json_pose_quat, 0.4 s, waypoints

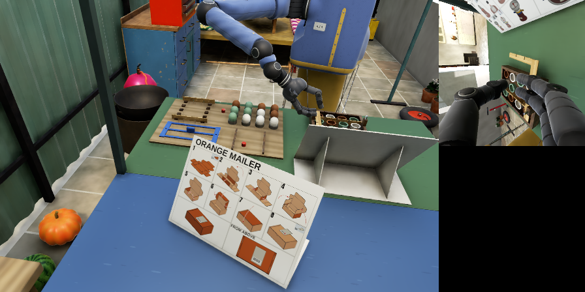R 724 69 981, -19 79 -58, 13 -57 -81, 15, tips 0 -20 176, 15 18 178, -15 18 178. Base. Camera 1977 146 1604, -75 -32 -59, -42 91 3
{"arm": {"position": [0.724, 0.069, 0.981], "rotation": [0.455, -0.883, -0.103, 0.056], "gripper": 0.015, "thumb": [0.000, -0.020, 0.176], "index": [0.015, 0.018, 0.178], "middle": [-0.015, 0.018, 0.178]}, "base": [0.000, 0.000, 0.000]}

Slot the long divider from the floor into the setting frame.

{"arm": {"position": [0.736, 0.070, 0.973], "rotation": [0.502, -0.857, -0.102, 0.058], "gripper": 0.016, "thumb": [0.000, -0.020, 0.177], "index": [0.015, 0.019, 0.178]}}
